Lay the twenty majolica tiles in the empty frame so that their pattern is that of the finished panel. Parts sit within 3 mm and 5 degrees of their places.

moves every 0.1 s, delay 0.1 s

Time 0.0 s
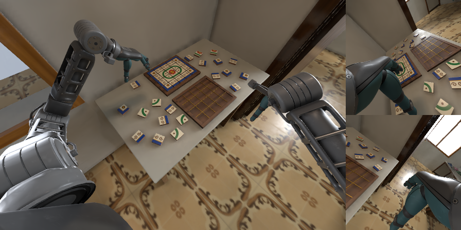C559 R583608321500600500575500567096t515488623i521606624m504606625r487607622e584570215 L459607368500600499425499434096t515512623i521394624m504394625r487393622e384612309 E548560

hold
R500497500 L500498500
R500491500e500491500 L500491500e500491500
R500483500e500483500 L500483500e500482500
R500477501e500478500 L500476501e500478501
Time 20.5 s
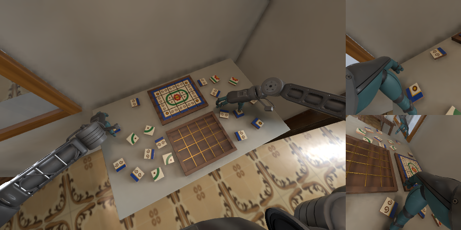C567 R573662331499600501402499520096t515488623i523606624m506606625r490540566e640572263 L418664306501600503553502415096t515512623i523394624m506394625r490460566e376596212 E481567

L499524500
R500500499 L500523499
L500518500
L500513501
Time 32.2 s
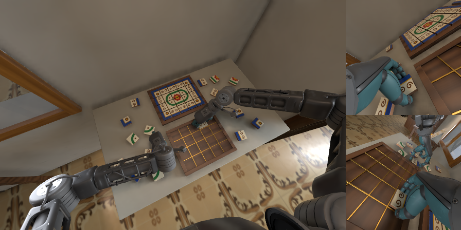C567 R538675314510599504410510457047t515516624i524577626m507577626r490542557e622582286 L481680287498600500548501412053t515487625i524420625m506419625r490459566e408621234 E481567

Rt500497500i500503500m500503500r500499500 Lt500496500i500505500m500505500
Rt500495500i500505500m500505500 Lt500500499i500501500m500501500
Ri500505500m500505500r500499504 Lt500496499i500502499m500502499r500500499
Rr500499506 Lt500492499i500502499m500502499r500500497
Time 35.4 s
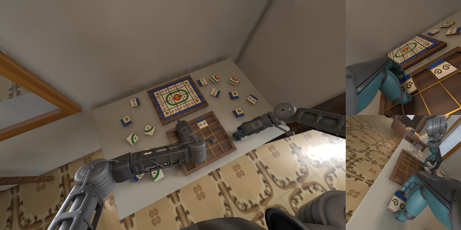C567 R591677297499600500404499474059t515510625i524583625m507583626r490540566e645567250 L514675302503599514543511410046t514484625i524423626m506423625r490457557e436623247 E481567

R500506500 L500501498
R500505499 L501501498498500503500
R500504500 L501502500497500506500
L502501501498500505500t502494499m500504499
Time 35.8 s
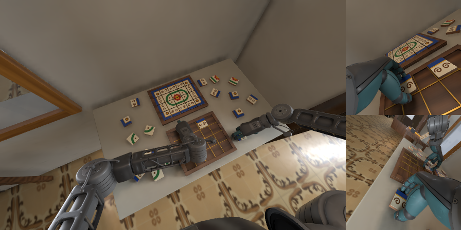C567 R591679297499600500404499474059t515510625i524583625m507583626r490540566e645568252 L514676302500599512543511410046t515484625i524423626m506422625r490457557e436623247 E481567

L501500500499500502500
hold
hold
Rt500505500i500495500m499495500 Lt500495499i500503499m500502499
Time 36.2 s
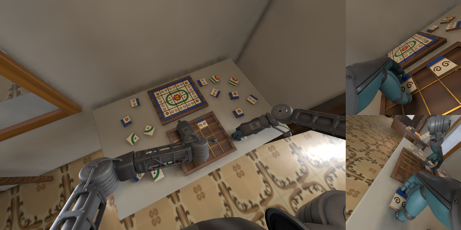C567 R591680298499600500404499474059t515510625i524583625m507583626r490540566e644569252 L514676302497599510542511410046t516484624i524423626m506423625r490457557e439622248 E481567

Lt500498500i500501500m500501500
Rt500505500i500495500m500495500 L500500500t500501500i500499500m500499500
Rt500504500i500495500m500495500 Lt500503500i500497500m500497500
Rt500504500 Lt500505500i500495500m500495500
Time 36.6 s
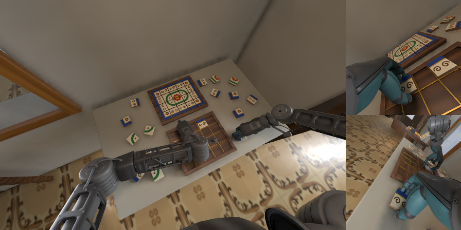C567 R591680297499600500404499474048t515515625i524578626m506578626r490540566e644569252 L514676302497599510542511410049t515486624i524421626m506421625r490457557e439622248 E481567

Rt500502500i500499500m500499500 Lt500505500i500495500m500495500r500501504
Rt500507499i500498500m500498499r500501498 Lt500503500m500497500r500501505
Rt500508499r500500497 Lr500501505
Rt500508499i500496499m500496499r500500497 Lr500501505
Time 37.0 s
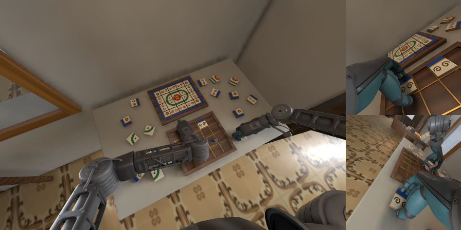C567 R591680297499600500404499474047t515515624i524577626m506577626r490540565e644569252 L514676302497599510542511410058t515490624i524417626m506417625r490459561e439622248 E481567

R500497500i499495499m500495499r500500497 L500497500r500501504
R500493500r500500497 L500493500
R499489500t501508499r500500497 L498489497
R497486500500502501500r500501497e503497490 L496487494r500500501
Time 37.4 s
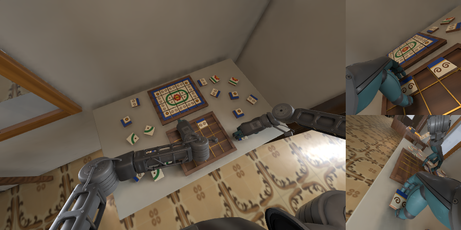C567 R591677297499600500404499474046t515515624i523577625m506577625r490540560e645568251 L514673301497599510542511410058t515490624i524416626m506417625r490460565e438622248 E481567

R492482501499505501500e505498488 L492488487499501500500
R487480503499508501500 L487491480498502500500
R482484503499511501500r500501499 L483494475498503500500e477498493
R478490503499514501500 L482497472497503500500e475499491
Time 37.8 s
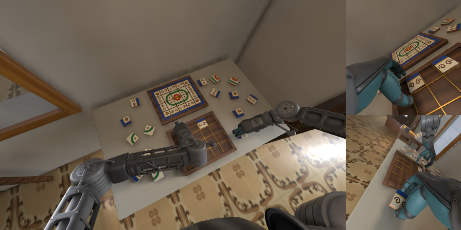C567 R587670298498600500402498483046t515516624i523577625m506577625r490541558e646566247 L510669295498600509540509409058t515490624i524416626m506417625r490460566e433622247 E481567

R474495505499516501500 L481498471497503500500e475501490
R472499506499518501500 L481500470497503500500e475502488
R470500505500519502500 L481500470497503500500e476500487
R470499504500519502500 L482501471497503500500e477499487
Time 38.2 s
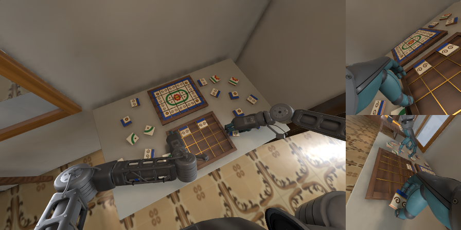C567 R576668300496600499400496508046t515516624i523577625m506577625r490542558e646566247 L501668282498600505536505407058t515490624i524416626m506417625r490460566e422622243 E481567

R471499504499518502500 L483504472498503500500
R472499505499518502500 L484505476498503500500
R475499505500515501500 L489506482
R479499503500513501500 L493506488499501501500
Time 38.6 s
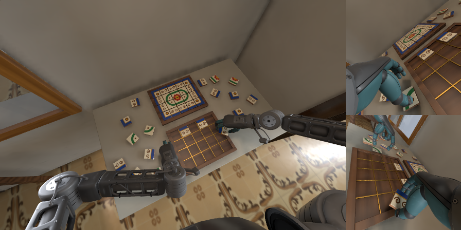C567 R563668302494600499406494534046t515516624i523577625m506577625r490542558e645567251 L494670270499600502532502405058t515490624i524416626m506417625r490460566e412622237 E481567

R482499503500512501500 L495506491499501500500
R483499503500512502500 L496506494499501500500
R482500502500511502500 L497505497
R482500503500511501500 L499505499
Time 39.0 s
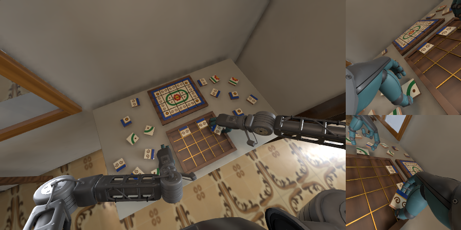C567 R555668304492600501414493550046t515516624i523577625m506577625r490542558e644569255 L492673267498600501530501405058t515490624i524416626m506417625r490460566e409622234 E481567

R481499504500512501500 L500504499
R478499504500515501500
R475500504500517501500
R472499505500518502500
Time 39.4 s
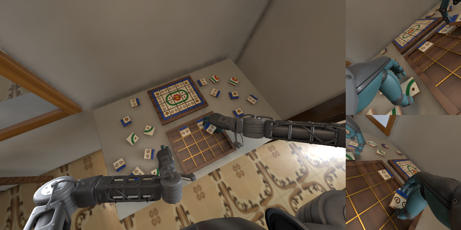C567 R546668305491600502426492566046t515516624i523577625m506577625r490542558e641573260 L492674266498600501530501405058t515490624i524416626m506417625r490460566e409623233 E481567

R471499506500518502500
R473499505501517501500
R475501504501515501500
R479503503500513501500e481515523
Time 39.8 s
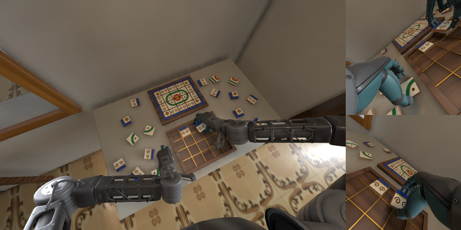C567 R532668308489599506448489584046t515516624i523577625m506577625r490542558e632582274 L492674266498600501530501405058t515490624i524416626m506417625r490460566e409623233 E481567

R484505502500511501500e482512520
R489506502501507501500e486511513
R493507501501504500500
L500500500
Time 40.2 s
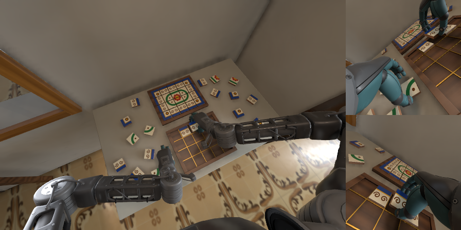C567 R527670309489599508458488590046t515516624i523577625m506577625r490542558e627586279 L492674266498600501530501405058t515490624i524416626m506417625r490460566e409623233 E481567

hold
hold
hold
R500500500501500496500 L500504501500501500500
R500500500503500493500 L500508501
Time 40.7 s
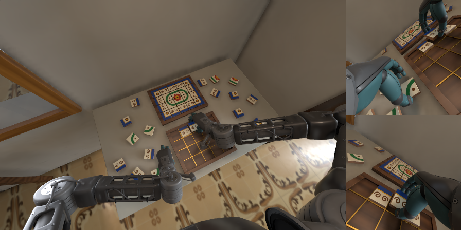C567 R527670309489599508458488590046t515516624i523577625m506577625r490542558e626587280 L492674266498600501530501405058t515490624i524416626m506417625r490460566e409623233 E481567

R499502500504500491500 L499509501e500499500
R499505500504500492500 L500509500e500499501
R499507500502500495500 L500508500
R500509500 L500507500
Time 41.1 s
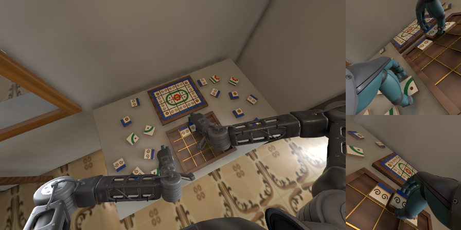C567 R527672309501599513457489590046t515516624i523577625m506577625r490542558e622590284 L492677267498600501529501404058t515490624i524416626m506417625r490460566e409623233 E481567

R500507499 L500505500
R500504499 L500504500
R500502499
R500502499
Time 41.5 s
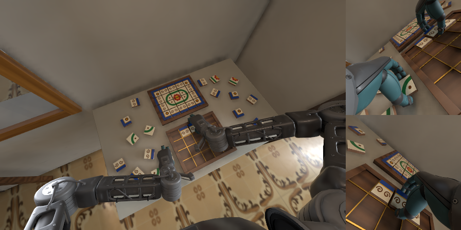C567 R527674309503599513457489590046t515516624i523577625m506577625r490542558e621591284 L492680267498600501530501404058t515490624i524416626m506417625r490460566e409623232 E481567

R501501500498500503500
R501501501497500506500
R502501501498500505500
Rt499508499i500496500
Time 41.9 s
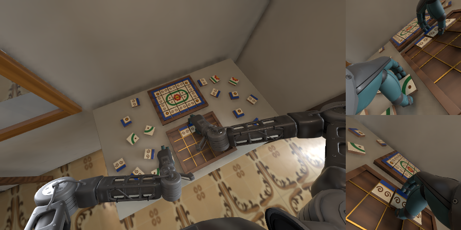C567 R527675309497599511458489590046t515516624i523577625m506577625r490542558e623590283 L492680267498600501530501404058t515490624i524416626m506417625r490460566e409623232 E481567

hold
hold
Rt500506499i500497499m500496499 Lt500495500i500505500m500505500
Rt500502500i500499500m500499500
